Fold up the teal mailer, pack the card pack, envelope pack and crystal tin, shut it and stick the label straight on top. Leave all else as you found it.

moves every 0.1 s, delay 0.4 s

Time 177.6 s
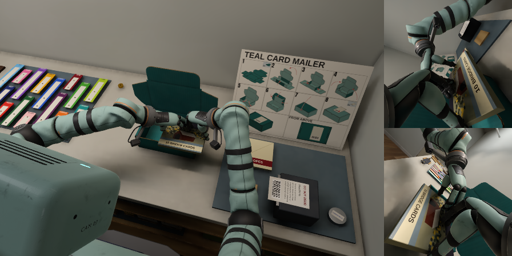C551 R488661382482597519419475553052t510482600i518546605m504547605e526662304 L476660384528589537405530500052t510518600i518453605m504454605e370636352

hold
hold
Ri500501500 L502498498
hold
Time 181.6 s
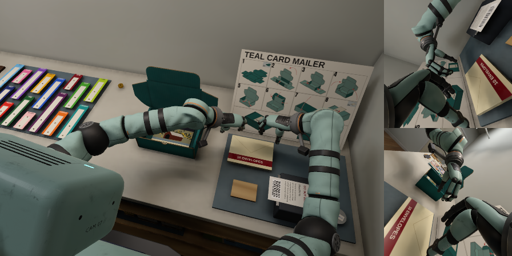C551 R556661373481596521420472554045t513489603i518547605m504547605e563645287 L532661378527589536404529500045t513511603i518453605m504453605e427632347

hold
R497506499 L500506498
R495515500 L501516498
R493526501 L502526497
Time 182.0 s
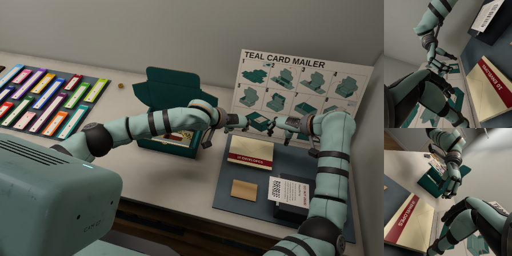C551 R558661372482596521420473554045t513489603i518547605m504547605e564645287 L533661378528589537405530500045t513511603i518453605m504453605e427632347

R492534501500499499500 L503534497
R493534500 L502534498
R495528499 L501527498
R494514500 L503515497
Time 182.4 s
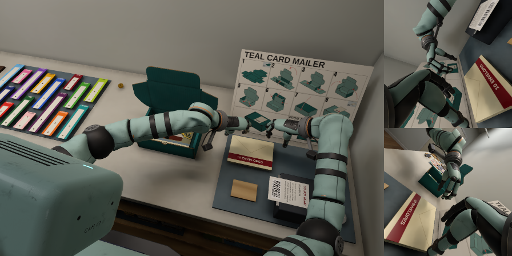C551 R558667373482596521420473554045t513489603i518547605m504547605e562648287 L534667378527589537404530500045t513511603i518453605m504453605e428635345

R491503501 L506503496e512493495
R489498501 L507498496e513488496
R489498501e494504504 L507497496e513490495
L504497497
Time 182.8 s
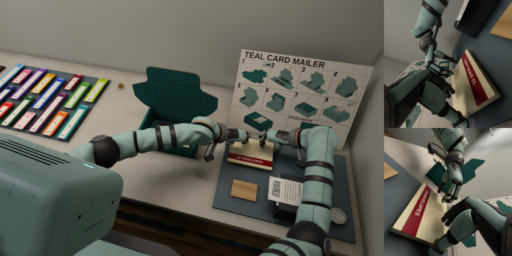C551 R555681373482596520419474553045t513489603i518547605m504547605e558653287 L535681377527589537404530500045t513511603i518453605m504453605e432640340

hold
L500497497
L500497497
R497497500 L500496497
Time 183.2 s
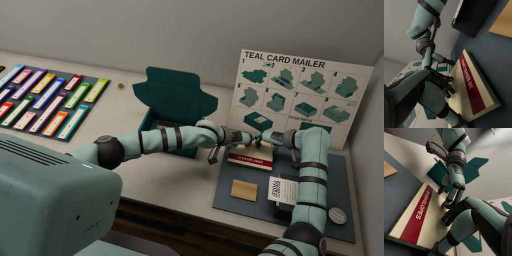C551 R552682374482596520419474553052t510482600i518547605m504547605e557655287 L539681377527589537404529500052t510518600i518453605m504453605e436636339

R497492500 L500492497
R496486500 L500486498e500491504
R494478500 L497477498e496485509
R491470500 L494470498e491485512
R485466502 L488466499
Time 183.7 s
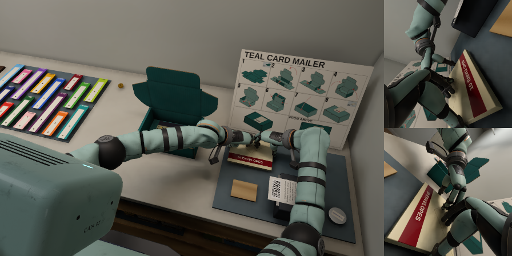C551 R552681374482596520419474553053t510482600i518547605m504547605e557655287 L539681377527589537404529500052t510518600i518453605m504453605e436636339

R478467504 L481467501
R470471505 L473471503
R464478506 L467478504
R457486508 L460486506e462504513
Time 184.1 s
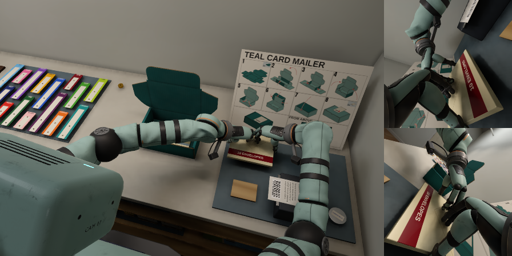C551 R550672374483596520419474553053t510481600i518547605m504547605e559651288 L537671377527589537404529500052t510518600i518453605m504453605e430630346

R451492509 L454493507
R448496509 L451497508
R447497509 L451497509
R447497509e476507517 L451498508
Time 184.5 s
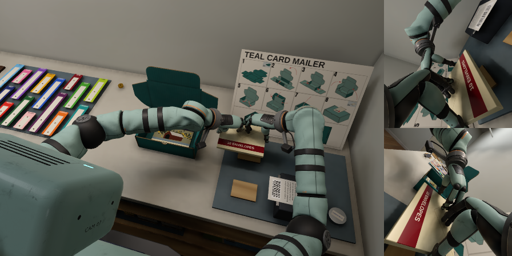C551 R537661378483596520419475553053t510481600i518547605m504547605e557650292 L524661380527589537404530500052t510518600i518453605m504453605e415629353

R447497509e473506517 L450498508
R447498509500501501500e473504517 L450498508
R447497509 L451498508
R448498508 L451498508
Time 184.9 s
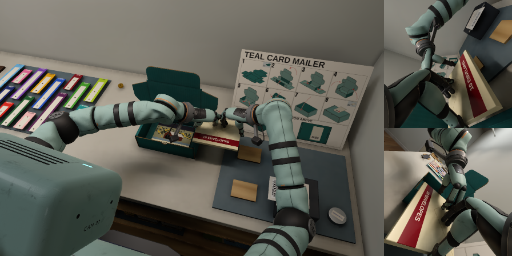C551 R516661383483596520419475553053t510481600i518547605m504547605e550652298 L503660385528589537405530500052t510518600i518453605m504453605e394630357

R450498508 L453498508
R459497506 L463498506
R471497504 L475498503
R485498502 L488498500
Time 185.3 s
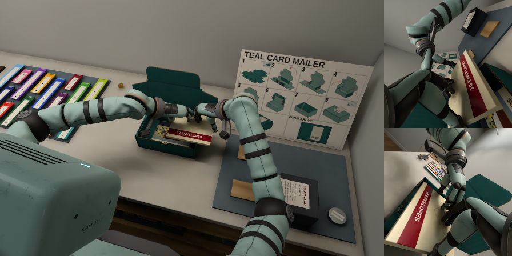C551 R494661388483596520420474554053t510481600i518547605m504547605e539653306 L481660390528589537405530500052t510518600i518453605m504453605e374627355

R495498499
L502498498
hold
hold
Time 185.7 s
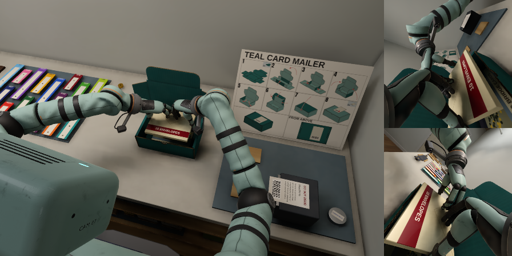C551 R480661391483597520420475554053t510481600i518547605m504547605e533652310 L467660393528589537405530500052t510518600i518453605m504453605e364625353

R498501501 L502501500
R499505504 L503505503
R501510508 L504510507
R501515510 L505515508
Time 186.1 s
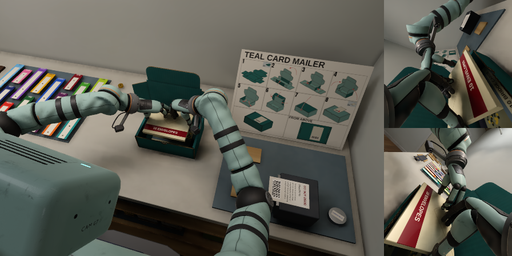C551 R479661391482596520420474554053t510481600i518547605m504547605e532652310 L466660394527589537404530500052t510518600i518453605m504453605e363625352

R501522507 L504523505
R499528502 L503529501
R498528499 L502528499
R498524499 L502523498
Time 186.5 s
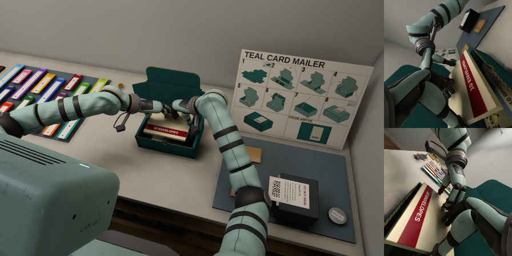C551 R480665394482596520420474554053t510481600i518547605m504547605e530653311 L467664397527589537404530500052t510518600i518453605m504453605e366628353

R498518499 L502517497
R499510498 L501510498
R503504498 L497504499
R507500497e499503498 L494500500
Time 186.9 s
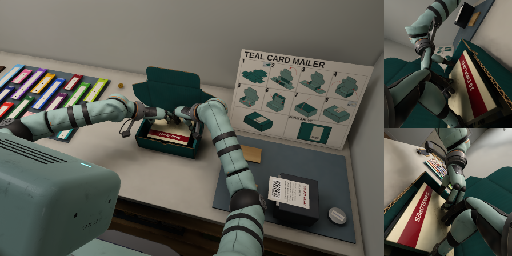C551 R480677396482596520420474554053t510481600i518547605m504547605e527657308 L467677398527589537404529500052t510518600i518453605m504453605e368635351

R509498496 L492498500
R509496497 L491496500
R506486498 L494486499
R502474497 L498473498
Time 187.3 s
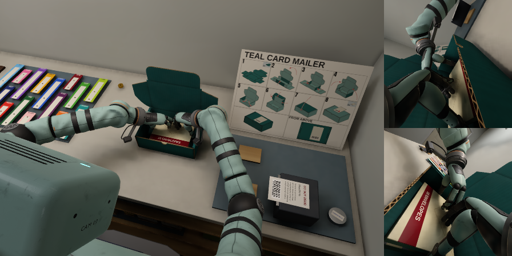C551 R481682396482596520420474554050t511484601i518547605m504547605e527659307 L466681398528589537405530500049t511515601i518453605m504453605e367636351

R500463495 L499462496
R499457494 L499458494
R499466495 L500466494
R500480497 L500479496
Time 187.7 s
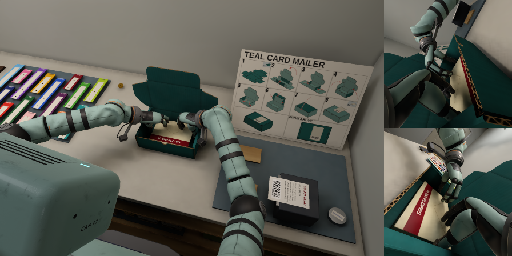C551 R484679395482596520420474554045t512489603i518547605m504547605e529659306 L463679399528589537405530500045t512511603i518453605m504453605e365635350

R500490498 L500490498
hold
hold
hold
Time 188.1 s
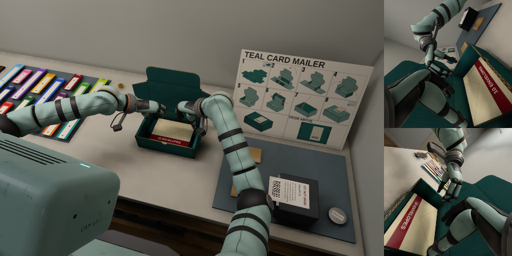C551 R484663393482596520420474554045t513489603i518547605m504547605e533652309 L463662397528589537405530500045t513511603i518453605m504453605e362625352

hold
hold
L501498498
R501499498
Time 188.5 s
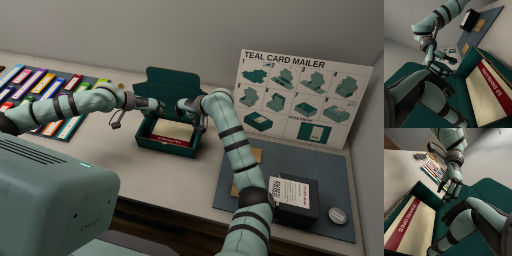C551 R483662393482596520420474554045t513489603i518547605m504547605e533652310 L462661397528589537405530500045t513511603i518453605m504453605e362625352

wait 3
R510495494t500518501i500524500m500525500 L492496495t500482501i500476500m500480500
R522491489t500512501i500529500m500531500 L480492491t500487501i500473500m500474500
R536486482t500507501i500528500 L467487487t500497501i500469500m500472500
R548483475500502500500t500499500m500514499 L457485484500499499500t500510499i500479499m500475499
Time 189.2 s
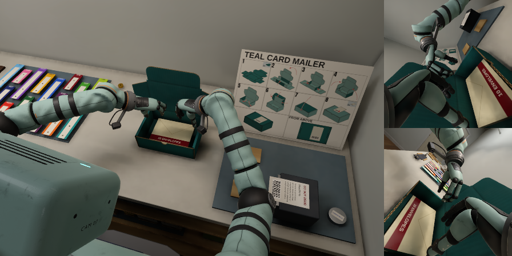C551 R484662393482596520420474554045t513489603i518547605m504547605e533652309 L463661397528589537405530500045t513511603i518453605m504453605e362625352

R554488469498508500500e536502471 L458483485501496495500t500511499i500486499m500481499
R555494466495514500500e536504464 L464481488503493491500i500491498
R555499464494519500500e536502459 L473480492504487485500t500503499
R556501463493522500500e534500455 L483481494505483479500
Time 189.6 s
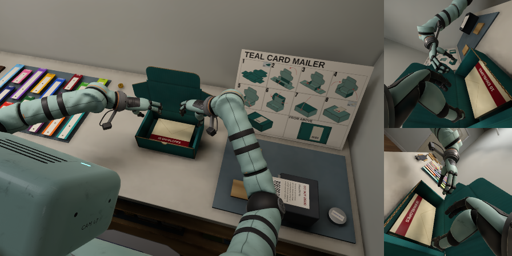C551 R493659388482596520420474554060t513501604i518573606m504574605e541652305 L454658395528589537405530500058t513499605i518427606m504429606e354622348

R557502463493522500500e531496454 L491480495507482474500
R556502463493522499500e528493453 L491478498509480472500
R556501463493523499500e524490453 L488478501509477472500
R556501463493523499500e520488453 L488478501509476472500
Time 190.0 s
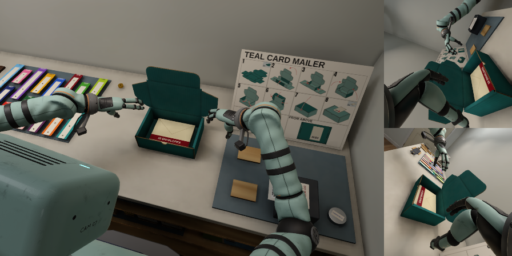C551 R520656371487597519436478573067t513500605i518579606m504579605e560653283 L437649390537581546413547487081t512510603i518412604m504411605e335622333

R556502463493522499500e516487454 L489479500508476473500
R557502462493522499500e512486456 L490482500507478475500
R557502463494523499500e509486459 L493488500506485482500
R556502464494523499500e506486462 L497493500504491490500
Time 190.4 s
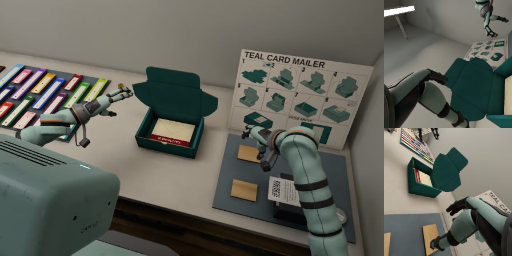C551 R544657354493599513465486592067t513500605i518579606m504579605e571650261 L434639390549557567446579472081t513510603i518411604m504411605e344662316

R555501463493523499500e504486466 L498497500
R554501463493523499500e501488471
R551504466494521499500e499493477 L498499500500499499500
R547508469494519498500e498496481
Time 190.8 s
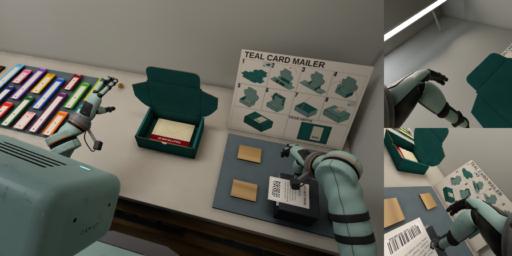C551 R569659336496600505498494600067t513500605i518579606m504579605e574644242 L430632391544536582482593469081t513510603i518411604m504411605e368682303

R536517476495515498500 L499499499
R523525484497510499500
R511528492498505499500
R503526497499502499500
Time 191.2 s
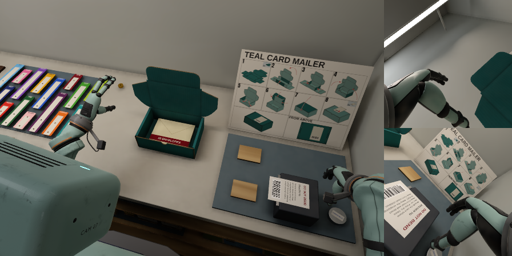C551 R592661320496600498530503595067t513500605i518579606m504579605e573641231 L430632391542534584485594469081t513510603i518411604m504411605e370682303

R499516499
R499505499
hold
hold
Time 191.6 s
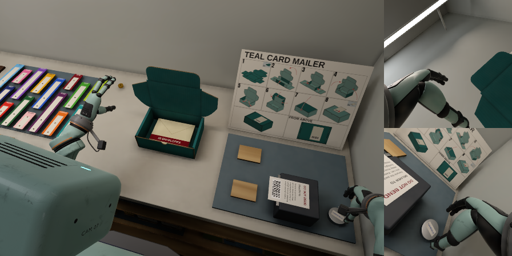C551 R601672314497600494542507591067t513500605i518579606m504579605e570646228 L430632391542534584485594469081t513510603i518411604m504411605e370682303

R499498499
hold
R498498499 L498499500
L497499500
R498497500
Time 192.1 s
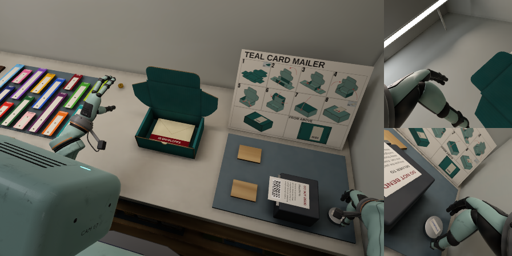C551 R601675314497600494542507591067t513500605i518579606m504579605e570647228 L430632391542534584485594469081t513510603i518411604m504411605e370682303

hold
hold
hold
hold
hold
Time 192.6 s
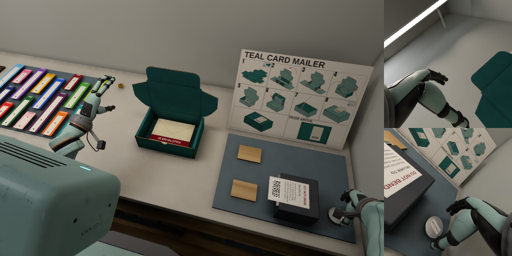C551 R601675314497600494542507591067t513500605i518579606m504579605e570647228 L429632391542534584485594469081t513510603i518411604m504411605e369682303

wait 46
R498508500
R498517500
R498517500e493514502
R498513500
R499510499
R499509499
R499505499
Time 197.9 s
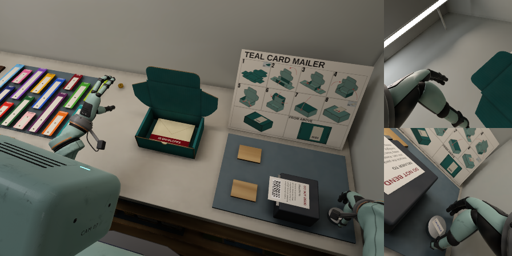C551 R600680314497600494542507591067t513500605i518579606m504579605e568651229 L429632391542534584485594469081t513510603i518411604m504411605e369682303

hold
hold
Rm500500501
hold
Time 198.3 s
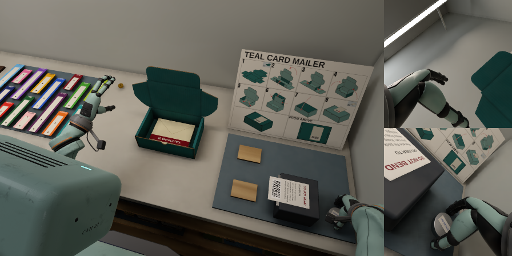C551 R600685314497600494542507591067t513500605i518579606m504579605e566653229 L429632391542534584485594469081t513510603i518411604m504411605e369682303

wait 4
Rt500505500i500496500m500495500
hold
Ri500496500
Rt500504500i500496500m500495500
Rt500504500i500496500m500495500
Rt500504500i500496500m500495500
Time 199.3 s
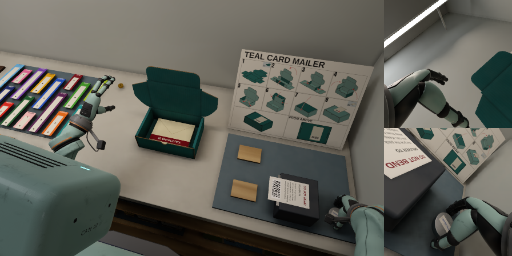C551 R600685315497600494542506591062t513503605i518576606m504578605e566654229 L429632392542534584485594469081t513510603i518411604m504411605e369682303

Rt500504500i500496500m500495500
Rt500504500i500496500m500495500
Rt500504500i500496500m500495500
Rt500504500i500495500m500495500
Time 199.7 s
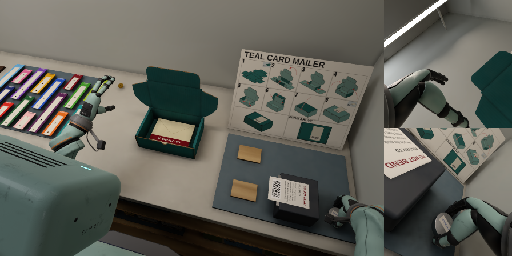C551 R600685315497600494542507591054t513507605i518572606m504575605e566654229 L429632391542534584485594469081t513510603i518411604m504411605e369682303

Rt500504500m500495500
Rt500499500m499500500
Rt500502500i500499500m500499500
Rt500507500i500496500m500498500
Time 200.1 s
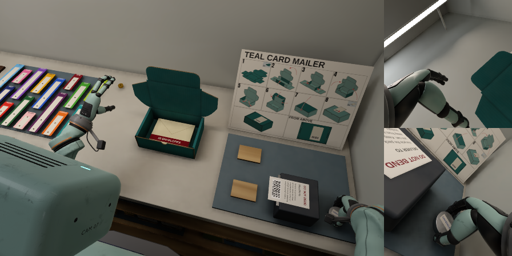C551 R600685315497600494542507591047t513511605i518570606m504570605e566653229 L429632391542534584485594469081t513510603i518411604m504411605e369682303

Rt500509499
Ri500494499m500497499
Rt500508499m500496499
hold
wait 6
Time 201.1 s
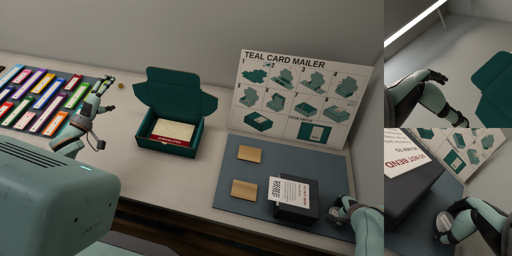C551 R600685314497600494542507591045t513512605i518569605m503569605e566653229 L429632391542534584485594469081t513510603i518411604m504411605e369682303

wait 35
R499496499
R499493499
R499487499
R499483499
R499484500
R498487500
R499491499
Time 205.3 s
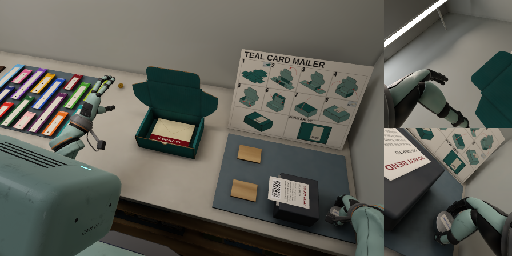C551 R600683314497600494542507590045t513512605i518569605m503569605e567652229 L430632391542534584485594469081t513510603i518411604m504411605e369682303

hold
hold
Ri499495500m501496500
hold
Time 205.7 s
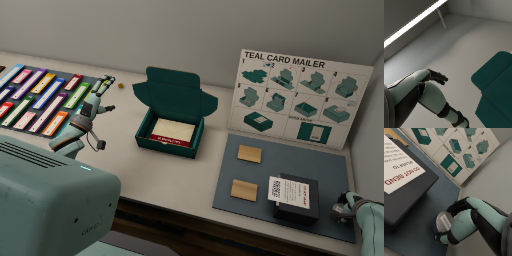C551 R600678314497600494542507591045t513512605i518569605m503569605e569649228 L429632391542534584485594469081t513510603i518411604m504411605e369682303

hold
hold
hold
hold
hold
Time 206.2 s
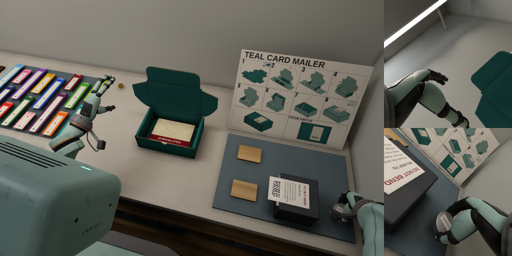C551 R600678314497600494542507591045t513512605i518569605m504569605e569649228 L429632391542534584485594469081t513510603i518411604m504411605e369682303

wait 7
R498490500
R497481500
R495471501e507486503
R490464504500499500500e509483505
R480468509500496500500
R470478515500494500500
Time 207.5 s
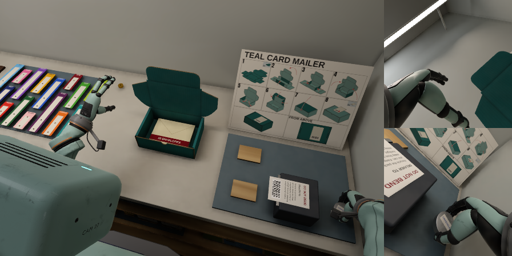C551 R600674314497600494542507590045t513512605i518569605m504569605e570647228 L430632391542534584485594469081t513510603i518411604m504411605e369682303

R460487521500491500500
R452495525500489501500e505496521
R449498527500489501500e504501527
R449498528501489501500e503501531
